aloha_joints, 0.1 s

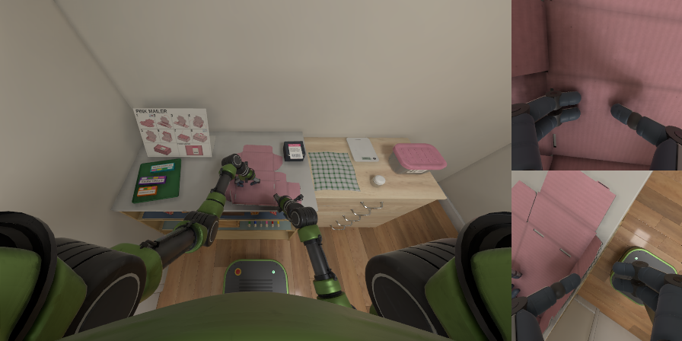R joints -12 -25 119 18 -45 146, 401 -137 930, 24 -1 -97, -79 -58 -19, 40, tips 0 -29 129, 12 28 131, -12 28 131. L joints -12 21 62 39 -77 94, 571 50 862, 1 3 -100, -2 -100 -3, 37, tips 0 26 127, 12 -28 130, -12 -28 130. Torso joints 761. Base. Head 0 57. Camera 97 -1 1754, 54 0 -84, 0 -100 0
[-0.210, 0.365, 1.078, 0.676, -1.351, 1.638, 0.29, 0.000, 0.026, 0.127, 0.012, -0.028, 0.130, -0.012, -0.028, 0.130, -0.207, -0.441, 2.078, 0.318, -0.784, 2.546, 0.32, 0.000, -0.029, 0.129, 0.012, 0.028, 0.131, -0.012, 0.028, 0.131, 0.761, 0.000, 0.000, 0.000, 0.001, 1.000]

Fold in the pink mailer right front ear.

[-0.212, 0.369, 1.053, 0.667, -1.338, 1.633, 0.33, 0.000, 0.031, 0.130, 0.012, -0.028, 0.131, -0.012, -0.028, 0.131, -0.218, -0.451, 2.063, 0.288, -0.737, 2.582, 0.32, 0.000, -0.029, 0.129, 0.012, 0.029, 0.131, -0.012, 0.027, 0.131, 0.760, 0.000, 0.000, 0.000, 0.003, 1.000]
